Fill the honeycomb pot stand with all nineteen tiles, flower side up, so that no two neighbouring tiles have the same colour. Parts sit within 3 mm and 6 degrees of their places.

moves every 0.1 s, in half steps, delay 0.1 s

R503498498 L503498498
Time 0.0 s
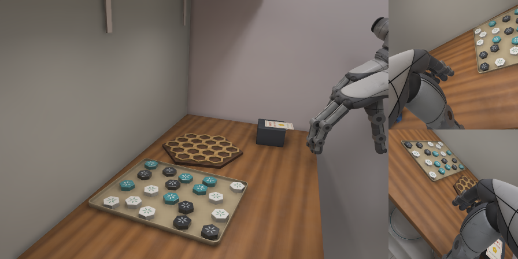C521 R628564487500600500400500500104t509490633i525612635m507613635r489613631e716539541 L572555385500600500600500499104t509510633i525388635m506387635r489387631e612522298

B503500502
B510501508
B521502516
B531502524
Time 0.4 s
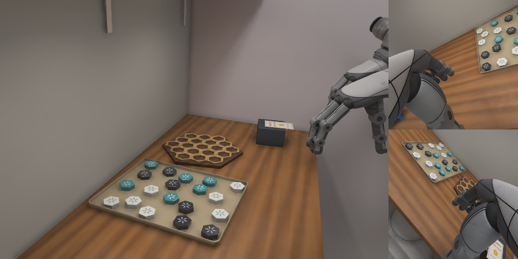C521 R625564485500600500400500499104t509490633i525612635m507613635r489613631e713539541 L571554383499600499600501501104t509510633i525388635m506387635r489387631e611522296

B541503531
B548504537
B553505541
B555505543
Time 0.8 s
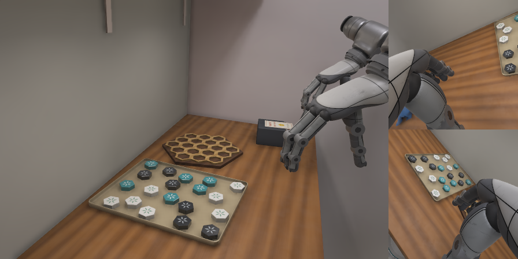C521 R593564472500600500401500488104t509490633i525612635m507613635r489613631e673539536 L550555364500600500599500512104t509510633i525388635m506387635r489387631e601522282

B556506544
B555506543
B552505541
B547504537
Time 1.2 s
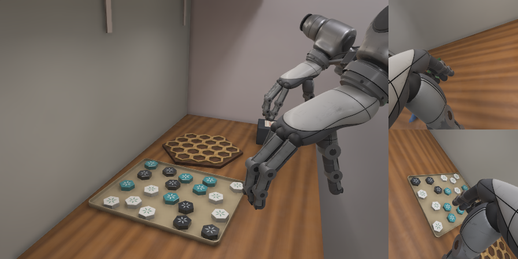C521 R561564451500600500403500476104t509490633i525612635m507613635r489613631e633539526 L532555339500600500597500524104t509510633i525388635m506387635r489387631e592522264

B540503531
B531502524
B520501516
B509501508
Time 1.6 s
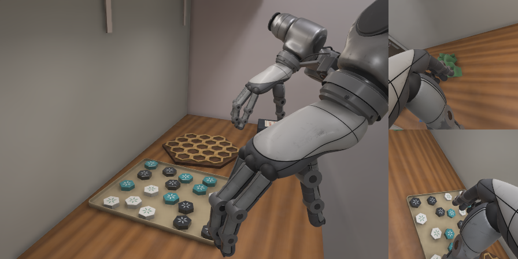C521 R543564438501600500405501469104t509490633i525612635m507613635r489613631e609540518 L522555324500600500595500531104t509510633i525388635m506387635r489387631e588522254

hold
hold
hold
hold
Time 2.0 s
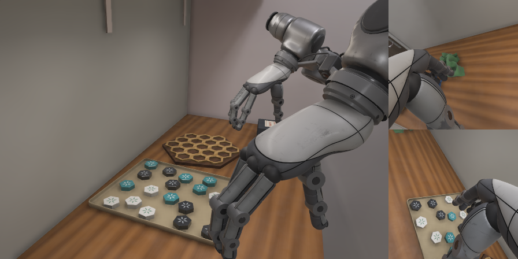C521 R543564438500600500405500468104t509490633i525612635m507613635r489613631e608539517 L523554324500600500595500531104t509510633i525388635m506387635r489387631e588522253

hold
hold
hold
hold
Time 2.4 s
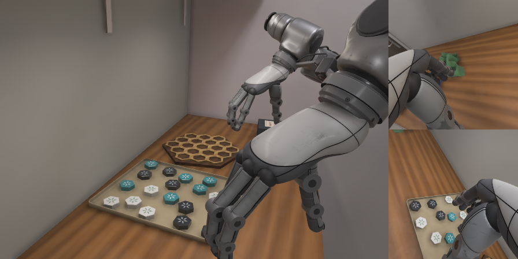C521 R542564437500600500405500468104t509490633i525612635m507613635r489613631e608539517 L522555323500600500595500532104t509510633i525388635m506387635r489387631e588522253

hold
R502498499
L502498499
R503500498e500494500 L503492498e498494501
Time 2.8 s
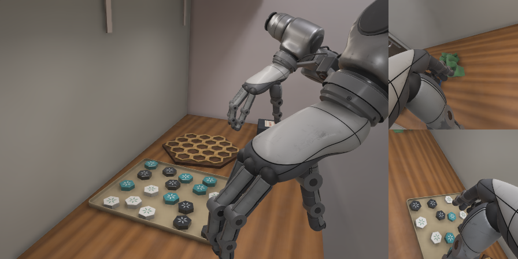C521 R542564438500600500405500468104t509490633i525612635m507613635r489613631e608539517 L522555323500600500595500532104t509510633i525388635m506387635r489387631e588522253

Re503490500 L504482499e498488501
Re506486501 L504472499e500476500
Re506482501 L504468499e498470501
Re508478501 L502462499e500462503
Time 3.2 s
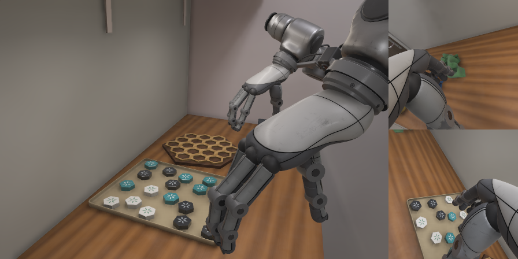C521 R542564437500600500405500468104t509490633i525612635m507613635r489613631e609537517 L523550323500600500595500532104t509510633i525388635m506387635r489387631e588517253

Re508478501 L502462499e498464501
Re507480500 L503462498e498466501
R503496500e506480501 L503464498e498468501
Re506482501 L504472499e498474501
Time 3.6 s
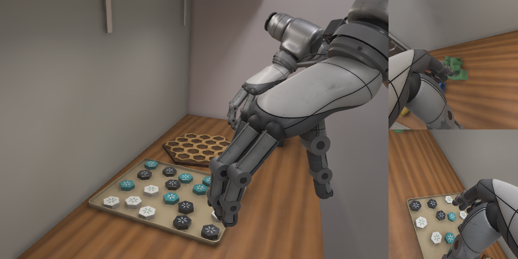C521 R542564437500600500405500468104t509490633i525612635m507613635r489613631e611533518 L522542323500600500595500531104t509510633i525388635m506387635r489387631e588510253

L503480498e500480500
R503496498 L502486499e498490501
L503496498
hold
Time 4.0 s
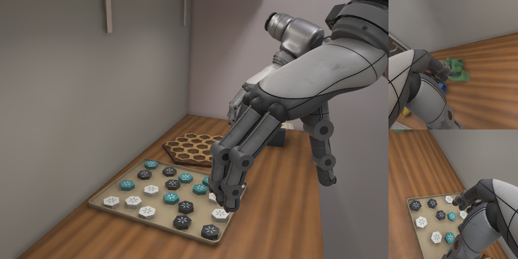C521 R543564437500600500405500468104t509490633i525612635m507613635r489613631e612531518 L522540323500600500595500531104t509510633i525388635m506387635r489387631e588507253

hold
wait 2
Rr500496501
Rr499475498
Ri501500500r499439478
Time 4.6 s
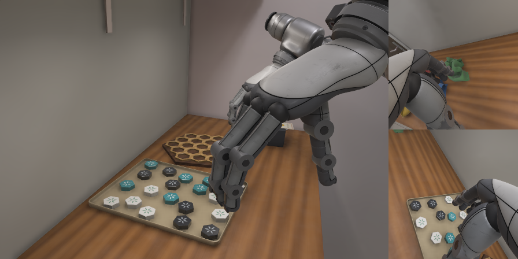C521 R543564437500600500405500468104t509490633i525612635m507613635r488603632e612531518 L522540323500600500595500532104t509510633i525388635m506387635r489387631e588507253

Rr501439450
Rr502465446
Rr502492466
hold
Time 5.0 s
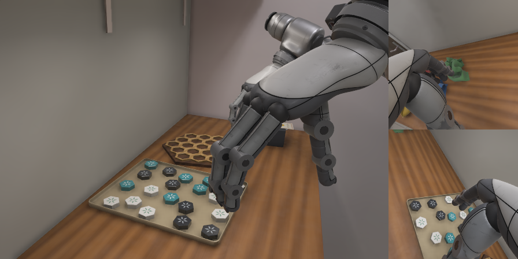C521 R543564437500600500405500468104t509490633i526612635m507613635r489544575e612531518 L522540323500600500595500532104t509510633i525388635m506387635r489387631e588507253

Rr500500496
R499500498t501504501i500497501m500498500
R490508497500502500500t501508501i500494501m500494500
R478516497500504500500t502510500i500491500m500491500
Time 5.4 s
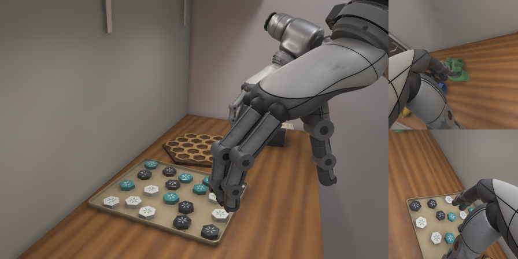C521 R541565437500600500405500469099t509494634i526609636m507610635r489544571e611531517 L523539323500600500595500532104t509510633i525388635m506387635r489387631e588507253

R464526495500506500500t502510500i500490499m500490500
R455534494500508500500t502510500i500491499m500490500
R452538493501508502500t502510500i500491500m500489500
R452538493500506503500t502510500i500490500m500489500
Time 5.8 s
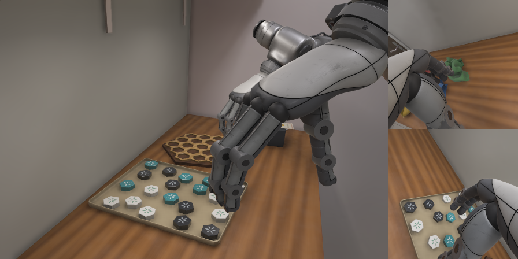C521 R532572436501600500404501473072t512508634i526596635m506596635r489544571e604528516 L522540323500600500595500532104t509510633i525388635m506387635r489387631e588507253

R452538493500506503500t502510500i500490500m500489500
R455540494498508501500t501503500i500495500m500495500
R455542494498508501500t500503500i500495500m500495500
R457544493501506502500t500503500m500496500e464552479
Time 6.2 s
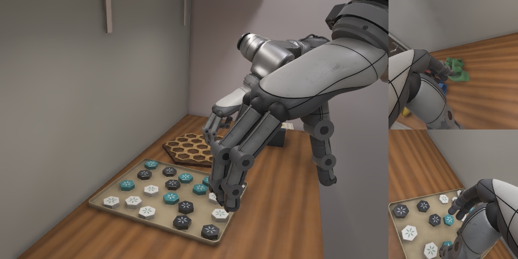C521 R522581436501600500402501478055t513515634i526586635m506587635r489544571e597531513 L522539323500600500595500532104t509510633i525388635m506387635r489387631e588507253

R457544493501506502500t500505500i500497500r500500499
R460546493500508503500t500499500i500499500m500499500r501500500
R461548495500508503500t500499500r500500501
R464548495501506502500t500499500r500500501
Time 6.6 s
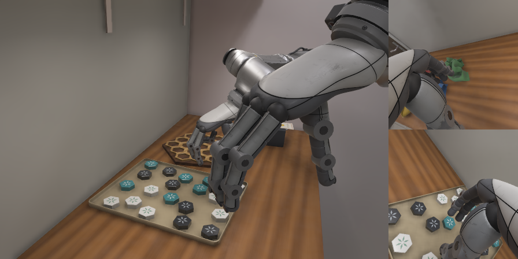C521 R513591434500600500401500483050t513517634i526584635m506584635r490544571e591542509 L522540323500600500595500532104t509510633i525388635m506387635r489387631e588507253

R466550495500506500500t500501500
R469552496500508500500
R472554496500508503500e488554474
R475552497500506503500
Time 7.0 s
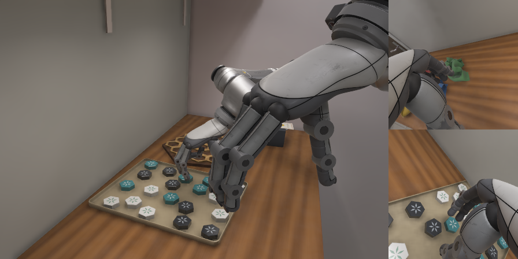C521 R505603434501600500401501488050t513518634i526584635m506584635r489544572e587551504 L522540323500600500595500532104t509510633i525388635m506387635r489387631e588507253

R482540496501506502500
R492526496501506502500
R499510498
hold
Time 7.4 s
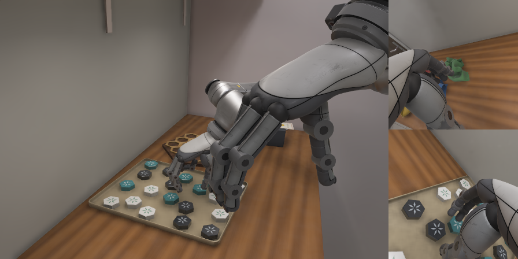C521 R503609433500600500400500492050t513518634i526584635m506584635r489544572e586556501 L522540323500600500595500532104t509510633i525388635m506387635r489387631e588507253

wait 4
R503496498
hold
R503496498
hold
hold
R498504494
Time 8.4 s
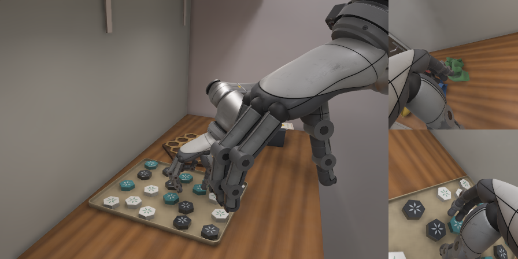C521 R503609433500600500400500492050t513518634i526584635m506584635r489544572e586556501 L522539323500600500595500532104t509510633i525388635m506387635r489387631e588507253

R491512492
R487522490
R487528490
R491532492
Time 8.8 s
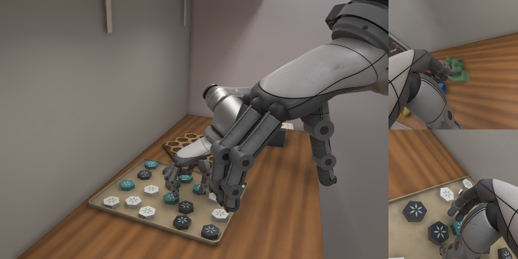C521 R500613432500600500400500492050t513518634i526584635m506584635r489544572e584559499 L522540323500600500595500532104t509510633i525388635m506387635r489387631e588507253

R496532495
R500530497e503524488
R503526498t500502500i500499500m500498500e504522489
R504518499t501505500i500495500m500495500e502514493
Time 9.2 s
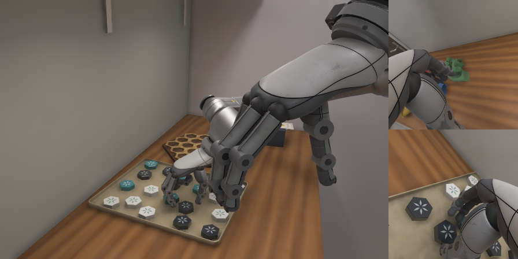C521 R499620431500600500400500492049t513518634i526583635m506583635r489544572e585564497 L522539323500600500595500532104t509510633i525388635m506387635r489387631e588507253

R503510500e502510496
R502502499t501504500i500495500m500495500
Rt501504500i500495500m500495500
Ri500495500m500495500
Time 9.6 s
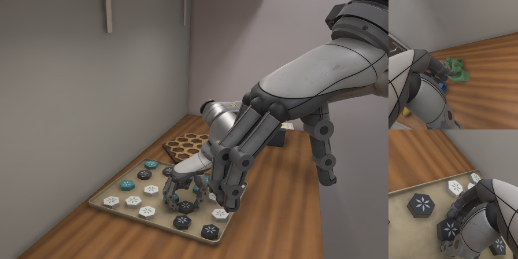C521 R499622431500600500400500492039t514523634i526578635m506578635r489544572e585565496 L522540323500600500595500532104t509510633i525388635m506387635r489387631e588507253

Rt500501500i499500500m500499500
Rt500505499i500499500m500498499r500500498
R503488500t501508498i500498499r500500497
R503478500t500507499m500497499r500500497
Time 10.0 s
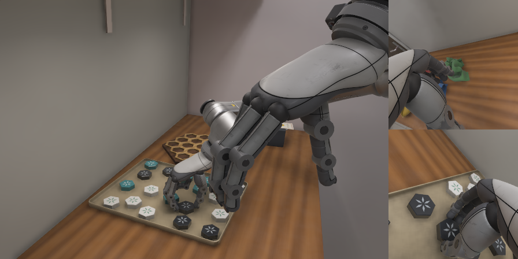C521 R499621431500600500400500492037t514523634i526577636m506577636r489544570e585564496 L522540323500600500595500532104t509510633i525388635m506387635r489387631e588507253

R504468502500502500500t500507499i500496499m500495499r500500497
R506464511500508500500t500507499r500500497
R511466532500516500500t500507499r500500497
R515472554500524500500
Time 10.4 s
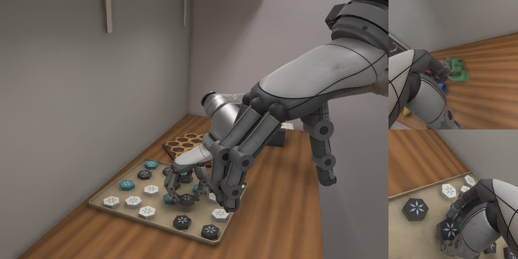C521 R500615434500600500400500497037t514523634i526576635m507576636r489544566e586560499 L522540323500600500595500531104t509510633i525388635m506387635r489387631e588507253

R522482579500530500500t500508499r500501497e536478531
R526488598500530500500e548472537
R529494608500530500500e555470539
R529496608500530500500t501508499r500501498
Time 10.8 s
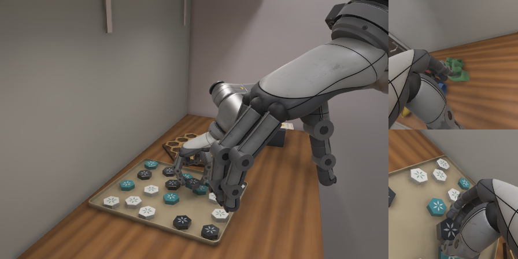C521 R505612453500600499402500519037t514523634i526576635m507576636r489545563e596554507 L523539323500600500595500531104t509510633i525388635m506387635r489387631e588507253

R528498607502530499500
R528496607502528499500
R529498608502528499500e549470525
R529498608502530499500e549478521
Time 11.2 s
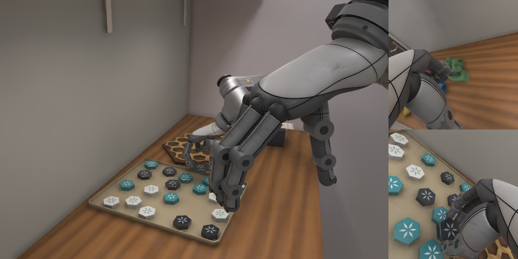C521 R510612476500600499408500538037t514523634i526576635m507576636r489545562e607546514 L522540323500600500595500531104t509510633i525388635m506387635r489387631e588507253

R531498610503530500500
R529498608503530500500
R529498608500530500500
R528496607500530500500e534490509
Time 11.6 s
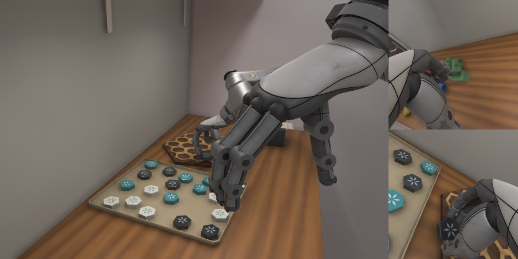C521 R516613499500600499418501557037t514523634i526576635m507576636r489545562e616540517 L523539323500600500595500531104t509510633i525388635m506387635r489387631e588507253

R529498608503530500500e532498506
R529498608503530500500
R529498608502530499500
R531498607502530499500
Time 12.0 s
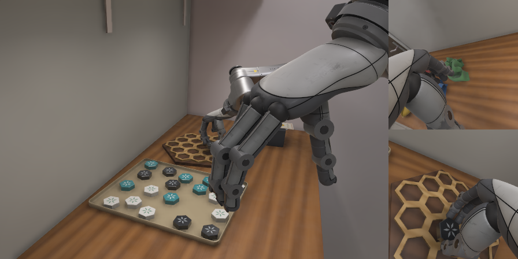C521 R522612522500600499432501574037t514523634i526576635m507576636r489545562e623538519 L523539323500600500595500532104t509510633i525388635m506387635r489387631e588507253

R530500605503530500500e513506500
R529500604503530500500
R527504595501530502500
R520504580501528502500
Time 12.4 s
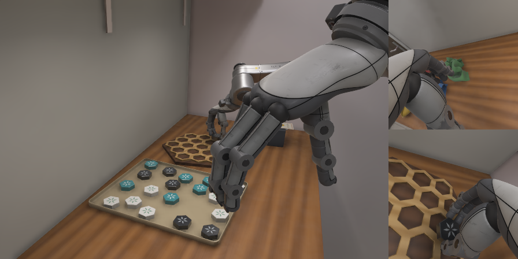C521 R528613543500600499450501586037t514523634i526576635m507576636r489545562e626539519 L523539323500600500595500532104t509510633i525388635m506387635r489387631e588507253

R517506555502524499500
R511506534502518499500
R506502515503510500500
hold
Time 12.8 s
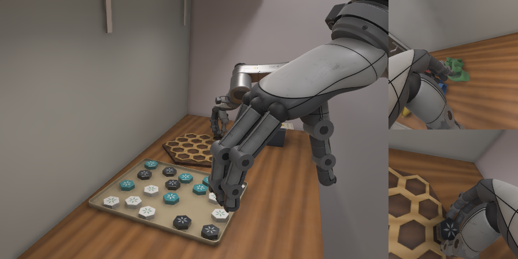C521 R530615552500600499462501592037t514523634i526576635m507576636r489545562e624540518 L522540323500600500595500532104t509510633i525388635m506387635r489387631e588507253

hold
hold
R502506499
R500514497500502500500t501506499i499498500m500497499
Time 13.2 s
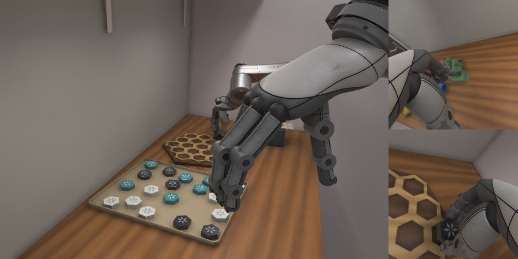C521 R530615552500600500462500592037t514523634i526576635m507576636r489545562e624540518 L523539323500600500595500532104t509510633i525388635m506387635r489387631e588507253

R503514498t500502500i500499500m500499500
R503510498t500499500i501500500m500501500
R504506499i500501500
Rt500499500m500501500
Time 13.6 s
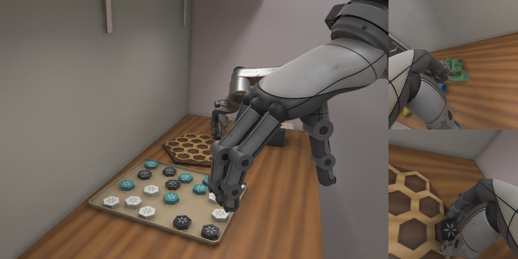C521 R530618552500600500463500593039t514522634i526577635m507577636r489545562e623541518 L522540323500600500595500531104t509510633i525388635m506387635r489387631e588507253

Ri500502500m500501500
Rt500498500i500503500m500503500
R502494499i500502500
R502492499m500502500r500499504
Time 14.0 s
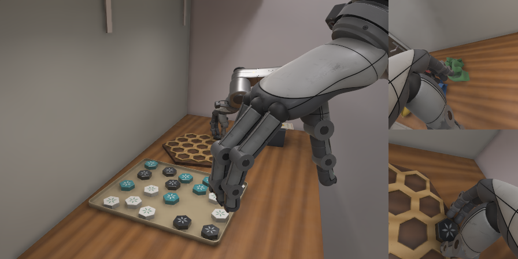C521 R530618552500600500463500593043t514520634i526580635m507580636r489545562e623541518 L522539323500600500595500532104t509510633i525388635m506387635r489387631e588507253

Rr500499506
Ri500501500r500499506
Rt500501500m500500499r500499505
hold
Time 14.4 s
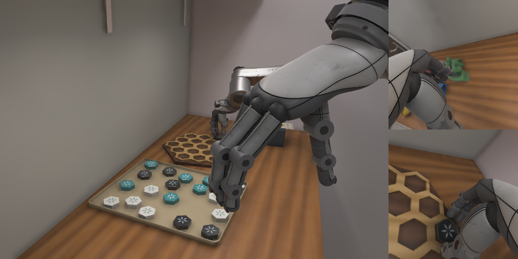C521 R530618552500600500463500593044t514520634i526581635m507581636r489544569e623541518 L522539323500600500595500532104t509510633i525388635m506387635r489387631e588507253

Rr500500502
R503490498e499506498
R503484498t500499500i500501500m500502500r500500501
R504480495500496500500t500497500i500502500m500503500
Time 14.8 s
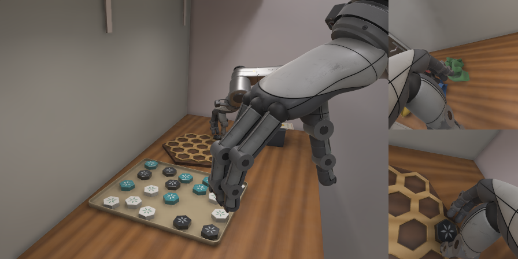C521 R530616552500600500463500593044t514521634i526581635m507581635r489544571e624541518 L522539323500600500595500532104t509510633i525388635m506387635r489387631e588507253

R505478486500492500500
R506478465500482500500
R506482445500472500500
R510488430500464500500e528492504
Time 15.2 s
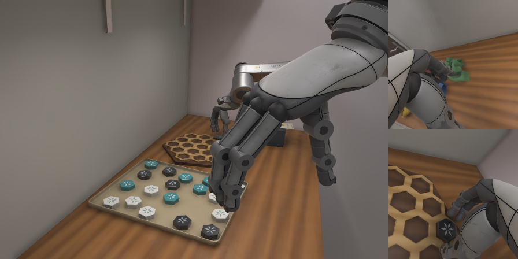C521 R530613546500600500452500588049t513518634i526583635m507584635r489544571e627537519 L522540323500600500595500532104t509510633i525388635m506387635r489387631e588507253

R509490423498462501500
R510494420498462501500
R508496421498460501500
R510500420499460498500
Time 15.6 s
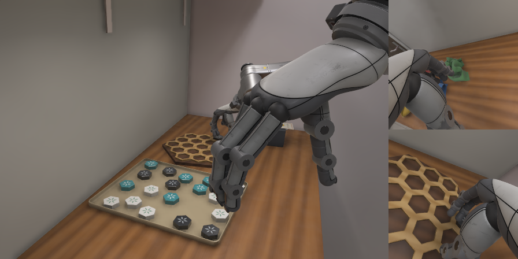C521 R532612530500600501429499571049t513518634i526583635m507584635r489544571e633535520 L523539323500600500595500532104t509510633i525388635m506387635r489387631e588507253

R510500420499460498500
R510498420498460501500e511492502
R510496420498460501500e508494501
R511498422497462500500e503496500
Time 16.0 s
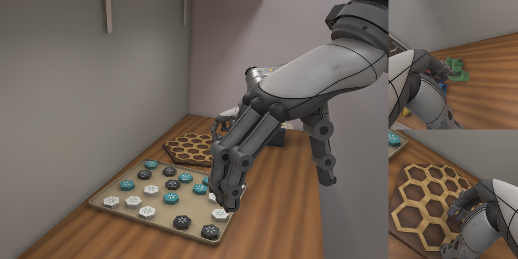C521 R533612513500600501412500548049t513518634i526583635m507584635r489544571e636533520 L522540323500600500595500532104t509510633i525388635m506387635r489387631e588507253

R508498421497462500500e496492501
R508498421498460501500e491484502
R510498420500460500500e487482502
R510498420500460500500
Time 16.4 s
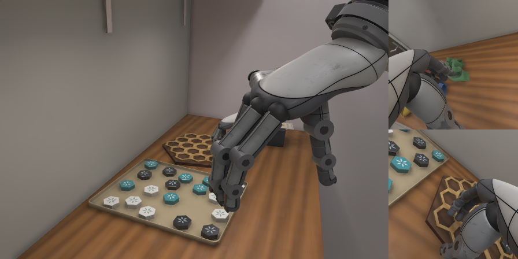C521 R534612499500600501403500525049t513518634i526583635m507584635r489544571e636531520 L522539323500600500595500532104t509510633i525388635m506387635r489387631e588507253

R510498420497460500500
R509496423497460500500
R511498422497460500500
R508500421498462501500
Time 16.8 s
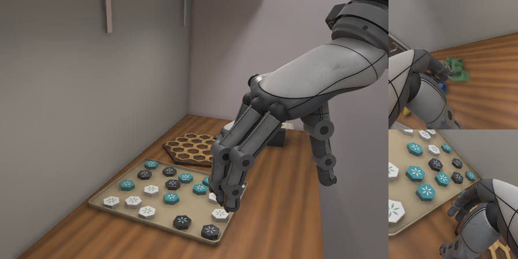C521 R536612481500600500400500493049t513518634i526583635m507584635r489544571e630525521 L522539323500600500595500532104t509510633i525388635m506387635r489387631e588507253

R507502420500462500500
R508504421500462500500e432462494
R508506424497464500500e418440487
R508508441497472500500e418444482
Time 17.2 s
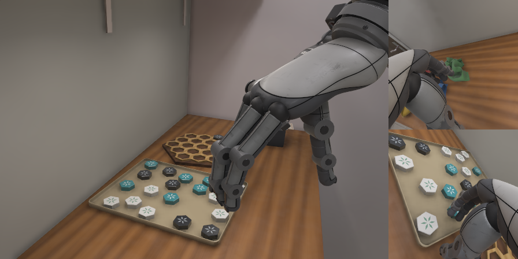C521 R537614464500600500406500466049t513518634i526583635m507584635r489544571e618518519 L522539323500600500595500532104t509510633i525388635m506387635r489387631e588507253

R505508461500480500500e438458484
R504504482e462476489
R504498495498496501500e484488495
hold
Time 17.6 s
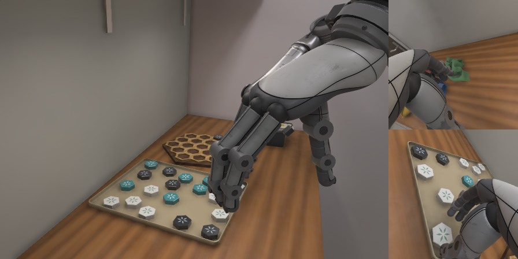C521 R537615459500600500409500458049t513518634i526583635m507584635r489544571e610512517 L522539323500600500595500532104t509510633i525388635m506387635r489387631e588507253

hold
R499512496e489514498
R495524494e483522498
R496524495e486524498
